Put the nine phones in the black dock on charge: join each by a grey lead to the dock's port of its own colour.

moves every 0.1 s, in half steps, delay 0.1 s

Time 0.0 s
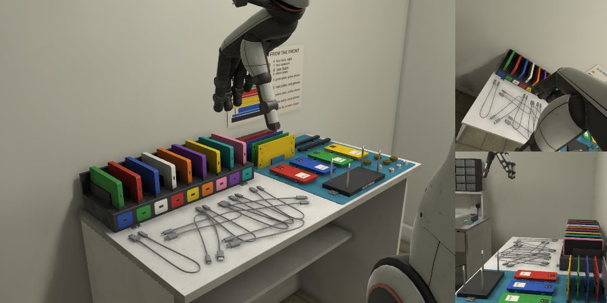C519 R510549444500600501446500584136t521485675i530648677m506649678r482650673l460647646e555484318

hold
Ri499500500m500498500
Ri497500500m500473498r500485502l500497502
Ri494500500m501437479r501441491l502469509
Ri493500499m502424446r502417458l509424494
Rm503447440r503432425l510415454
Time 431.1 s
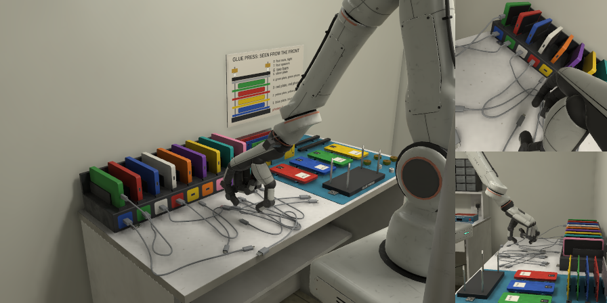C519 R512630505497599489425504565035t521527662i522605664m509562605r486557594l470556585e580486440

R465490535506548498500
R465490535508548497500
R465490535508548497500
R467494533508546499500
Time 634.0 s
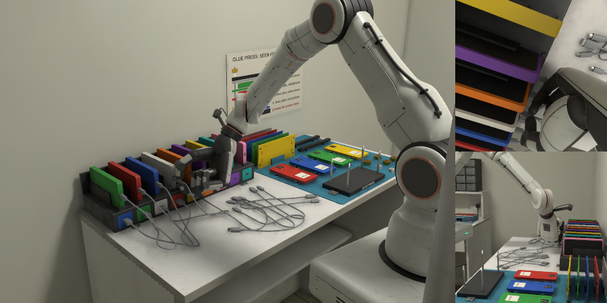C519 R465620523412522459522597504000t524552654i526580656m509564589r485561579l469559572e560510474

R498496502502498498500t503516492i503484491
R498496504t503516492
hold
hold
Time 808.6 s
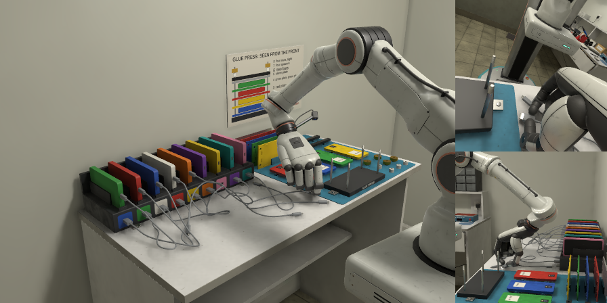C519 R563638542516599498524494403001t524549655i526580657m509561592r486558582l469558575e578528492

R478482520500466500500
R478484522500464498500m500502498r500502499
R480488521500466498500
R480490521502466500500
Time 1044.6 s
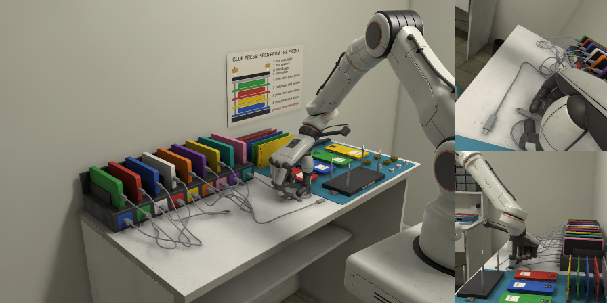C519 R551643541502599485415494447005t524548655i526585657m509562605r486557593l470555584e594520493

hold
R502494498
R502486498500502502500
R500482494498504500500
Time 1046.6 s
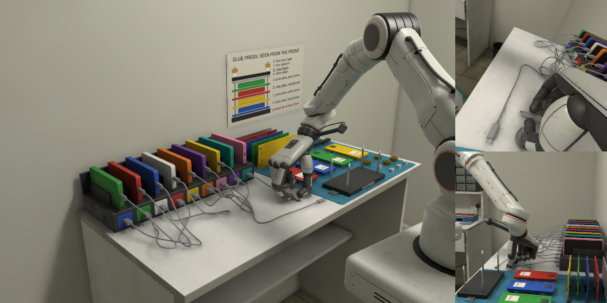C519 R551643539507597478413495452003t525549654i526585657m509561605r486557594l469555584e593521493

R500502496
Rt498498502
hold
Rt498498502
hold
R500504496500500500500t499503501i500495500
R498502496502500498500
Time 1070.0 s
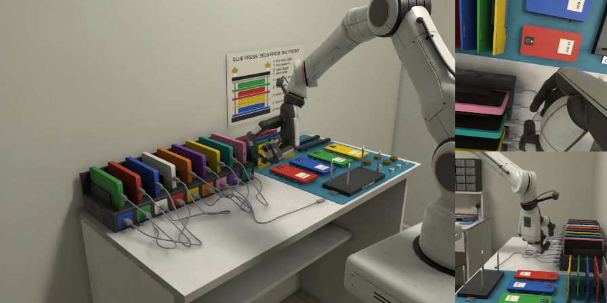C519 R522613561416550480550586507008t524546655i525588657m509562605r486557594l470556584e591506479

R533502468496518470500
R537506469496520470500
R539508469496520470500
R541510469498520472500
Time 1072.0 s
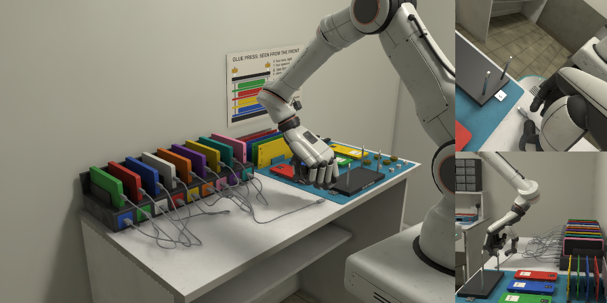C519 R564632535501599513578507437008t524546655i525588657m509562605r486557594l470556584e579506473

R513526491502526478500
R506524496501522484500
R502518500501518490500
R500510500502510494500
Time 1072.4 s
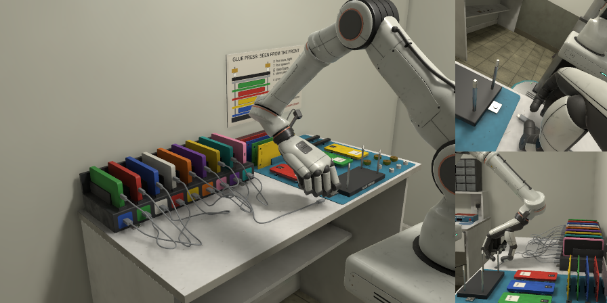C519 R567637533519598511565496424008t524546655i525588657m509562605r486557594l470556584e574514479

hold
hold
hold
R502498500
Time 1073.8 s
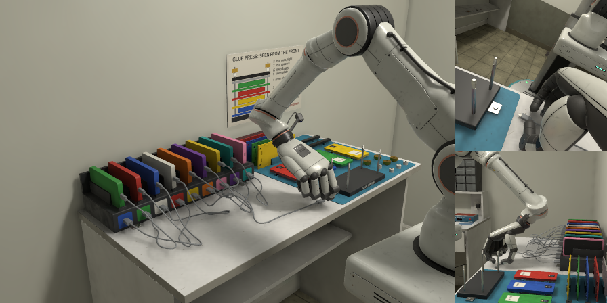C519 R567639533521597509559495419008t524546655i525588657m509562605r486557594l470556584e574517481

R502512496498506504500
R502510496496504506500
R502510500496504506500
R502510500498504506500
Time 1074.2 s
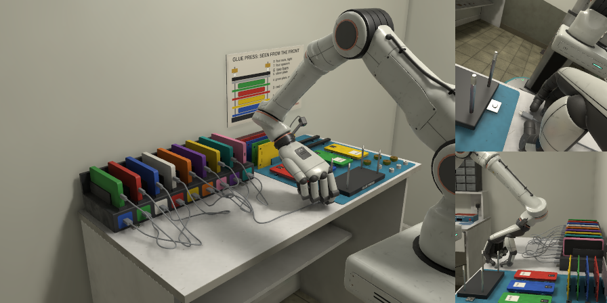C519 R567642533518598505556494417008t524546655i525588657m509562605r486557594l470556584e574519483

R502510498
hold
hold
R502504496498500500500t500499501
hold
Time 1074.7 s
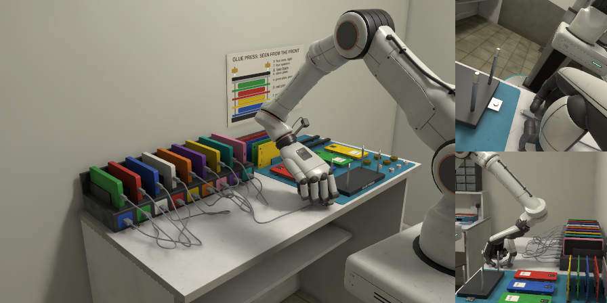C519 R567643533516599505555495416007t524547654i525588657m509562605r486557594l470556584e575519484

hold
Rt500501501i500497500
R502504498500500500500t500504501i501495500
R502504496502500502500i501495500
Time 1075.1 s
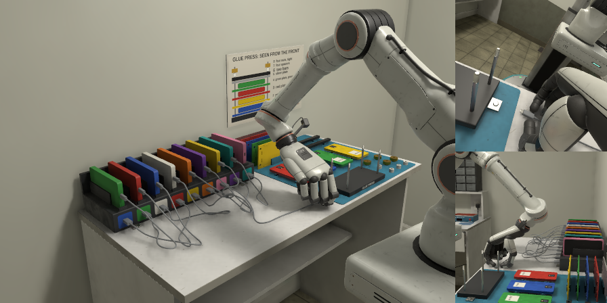C519 R567643533516599504555495416006t525547654i525586657m509562605r486557594l470556584e575519484

R504502494i501495500
Rt499502501i500495500
R502502498t499502501i500495500
Rt500498500i500499499
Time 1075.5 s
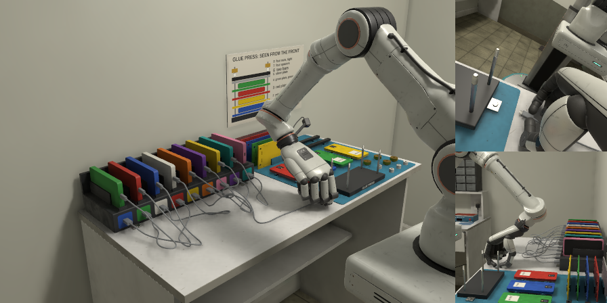C519 R567643533515599505554497416000t525550654i526581657m509562605r486557594l470556584e576518484

Rt500501499i500498498m500500499r500500499l500500499
Rt501503498i501496497m500500495r500500496l500500497
Rt500504499i501495498l501500496
Rm500500495r500500496l501501496
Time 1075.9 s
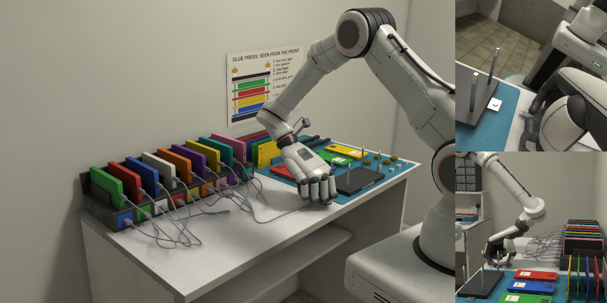C519 R567643533515599505554496416000t525550653i526579656m509562602r486557591l470556582e576518484

R502500498t500505499i500495499m500500496r500500496l501501496
R504492500502498498500m500500496r500501496
R504484502502496498500i501495498m500500496r500501496l500501497
R503482508502494498500t501506498m500500496r500501496l500501497
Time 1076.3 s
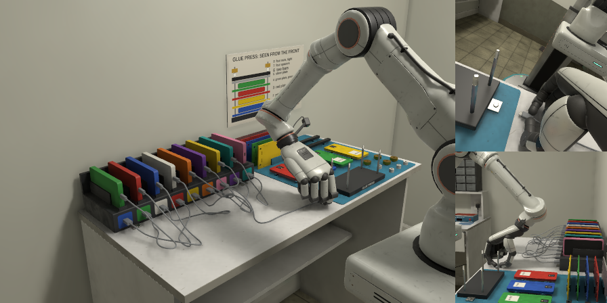C519 R567642533515599506555497417000t524551654i526579657m509562597r486557586l470557578e576518484

R507486515500492498500m500500496r500501496l500501497
R508492521500490498500m500500496r499501497l500501497
R506496523502488498500m500501496r499501497
R506498525502488498500r499502498l500501498
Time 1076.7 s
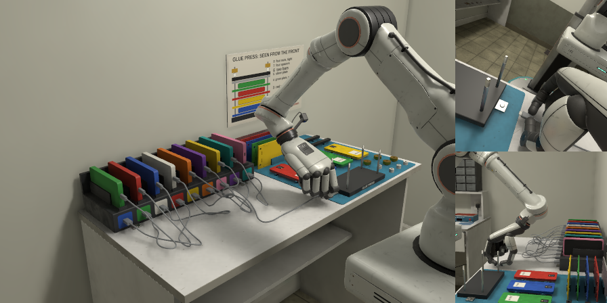C519 R569640537516598508561496420000t524551654i526579657m509562591r486558581l469558574e576517483

R504498524502488498500m500501498
R504498522502488498500
R501498518502490498500t501505498r500502499
R495500510
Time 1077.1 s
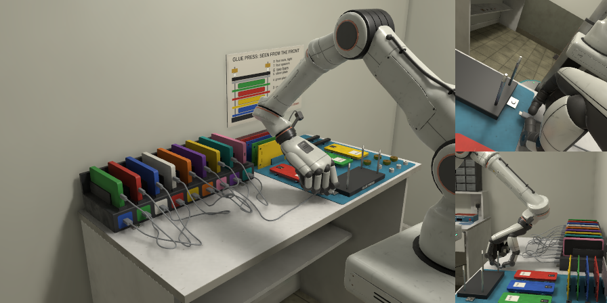C519 R569640542516598510567496426000t524551654i526579657m509564589r486560580l469559572e575519484

R492504501
R494502496
hold
hold
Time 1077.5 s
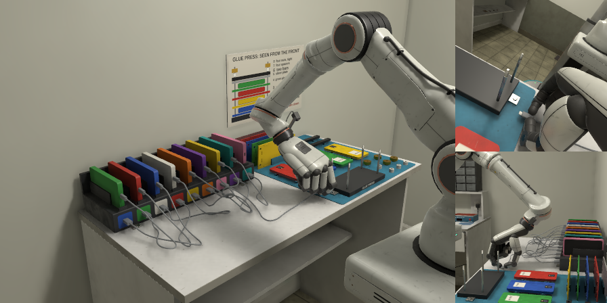C519 R568640543517598511568496427000t525551654i526579657m509564589r486561579l469559572e574520484

hold
R500502498500502502500
R496504496498504504500
R496506494498502504500
R498506496498502504500
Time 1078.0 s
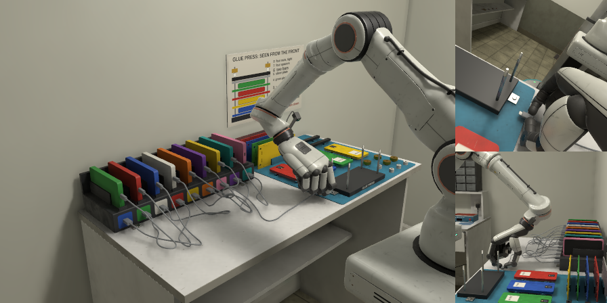C519 R567641542516598510567497426000t525551654i526579657m509564589r486561579l469559572e574520485

hold
hold
R500498498
hold
hold
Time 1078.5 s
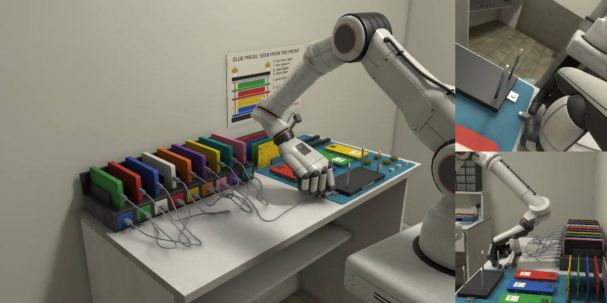C519 R567642542514599509567497425000t525551654i526579657m509564589r486561579l469559572e574521485

hold
R504496502
R508494505
R509494507
R509498507
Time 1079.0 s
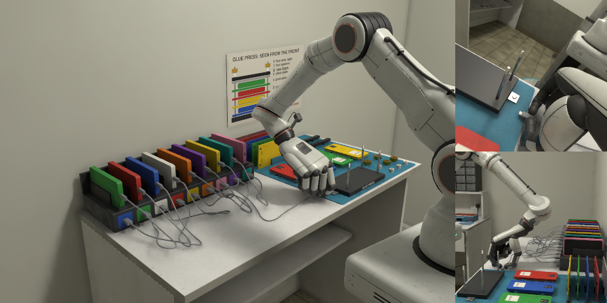C519 R568641542514599509567497425000t525551654i526579657m509564589r486561579l469559572e575521485

hold
R504502500
hold
hold
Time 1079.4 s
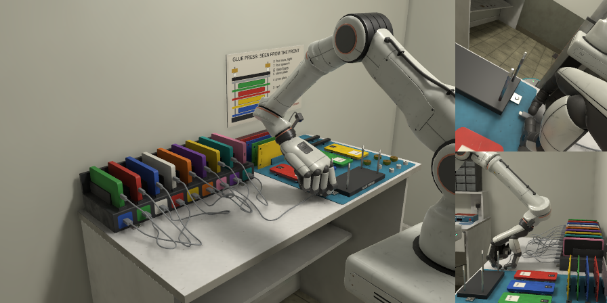C519 R568642543514599508567497425000t525551654i526579657m509564589r486561579l469559572e575521486

R500498498
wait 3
Rt500503499i500498499
Rt499500500i500499500
R500500498500502498500t500499500i500501500
R498502496t500498500i500502500
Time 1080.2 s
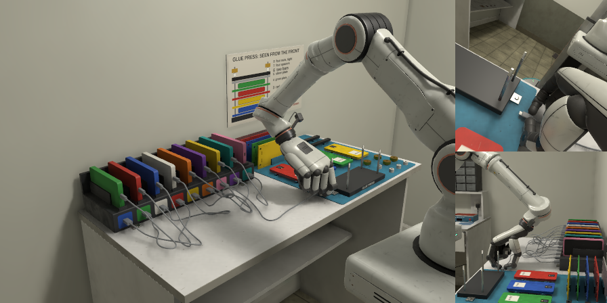C519 R568642543514599509567497425000t524551654i526579657m509564589r486561579l469559572e575521486

R498504496500500498500t501497500i500503500
R498504496500498496500i500503500
R498504496i499504500m500499503r500499502l500499502
R498502496502500498500t500501500m500499508r500498506l500498505
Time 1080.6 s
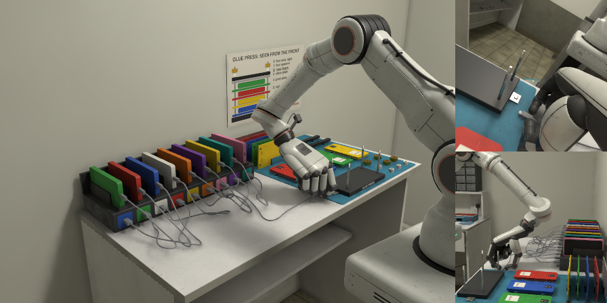C519 R568642543516598509566496425004t525548654i526582657m509564589r486561579l469559572e574522486

Ri499503500m500499508r500499505l500499504
Rm500499506r500500504l500500503
R502500498r500500503l501500502
Rr500499502
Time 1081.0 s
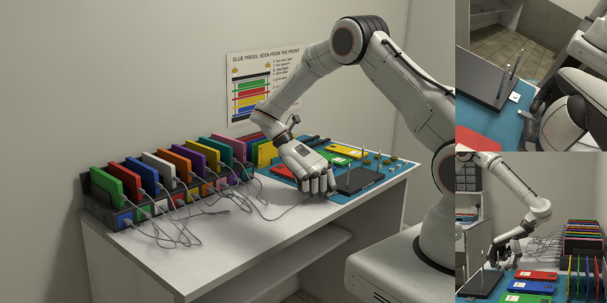C519 R568643543517598510566496425004t525549654i525585656m509562597r486559585l468558577e573522486

Rl501499501
Rr500499501l501499501
Rt499505500i500496500m499500507r500499507l501498506
R500502500
R500504500t500504500i501496500
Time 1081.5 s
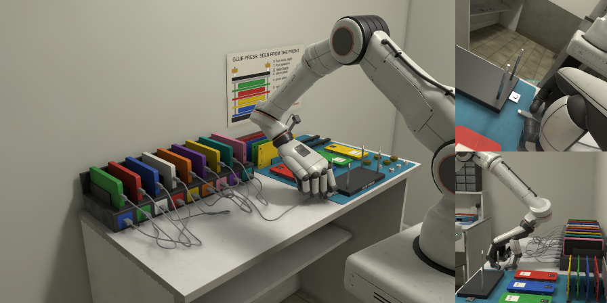C519 R568643543517598510566496425002t525550654i525584656m509561600r486558589l470556580e574522486

Rt500499500i500499500m500501502
Rt500501499i500498499m500501499r500500499l500500499
Rt501503498i501496498m500500496r500500496l501500496
Rt501504498i501495498m500500495l501501496
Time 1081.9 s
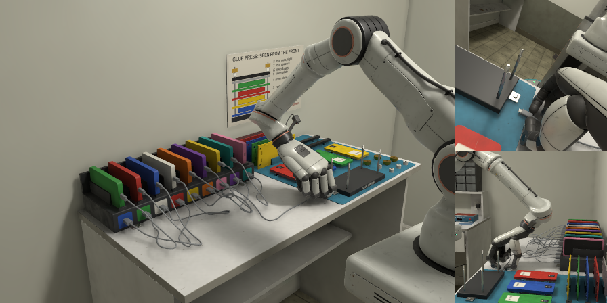C519 R568643543517598510566496425000t524552654i526583656m509562605r486558594l470555584e573522486

Rm500500495r500500496l501501496
Ri500496499m500500495r500500496l501501496
Rm500500496r500500496
Rm500500496r500501496l500501497
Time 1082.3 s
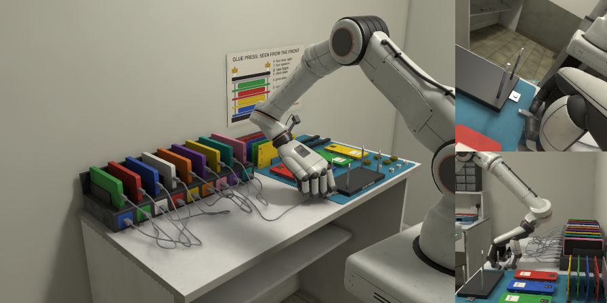C519 R567643543517598510566496425000t525553653i526581655m509562598r486557588l470556579e573522486

R502498498t501507498i501494498m500500496r499501496l500501497
R500494498t501507497m500500496r499501496l500501497
R498486496500498500500t501508497i501493497m500501496r499501496l500501497
R494480494500494500500l500501498
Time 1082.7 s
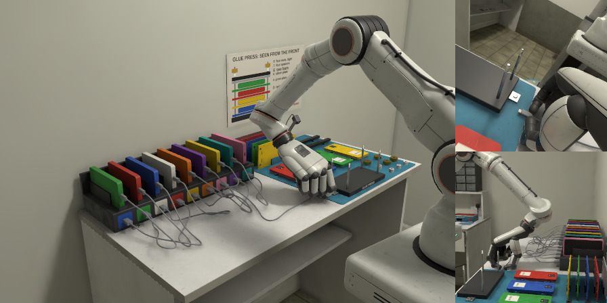C519 R568643543517598510566496425000t525553654i526581656m509562593r486558583l470558575e573522486

R491478491500492500500m500502498r500502498l500501498
R487476491500488500500
R489480493500490500500
hold
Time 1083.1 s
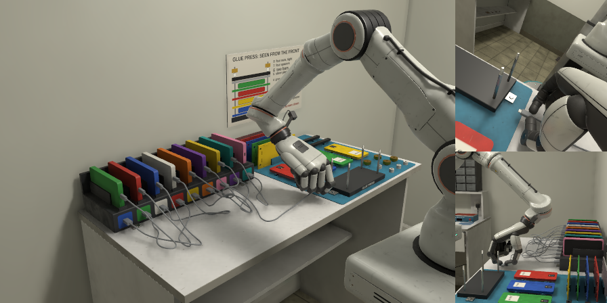C519 R565638541516598511571496430000t525553654i526581656m509564589r486560580l469559572e573519483

hold
hold
R502492498
R502484498500498500500
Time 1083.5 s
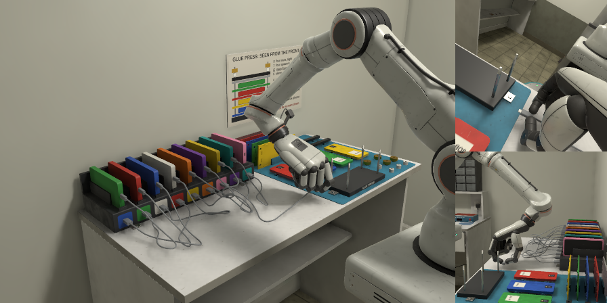C519 R564638541516598511572496431000t525553654i526581656m509564589r486560580l469559572e573518482

R502480500504492504500
R500480500509484511500
R500478500513478517500
R498474500515476519500
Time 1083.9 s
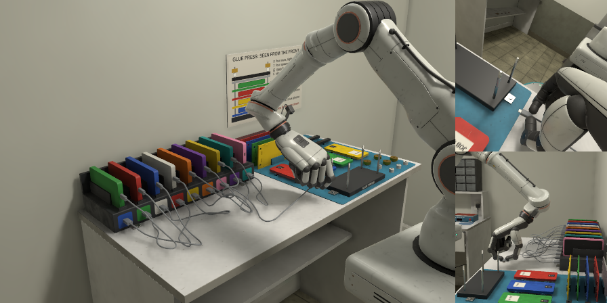C519 R564634541512598515576500435000t525553654i526581656m509564589r486560580l469559572e574513478

R494474502514476521500
R492476503514476521500
R492478505512476523500
R490478505512474525500
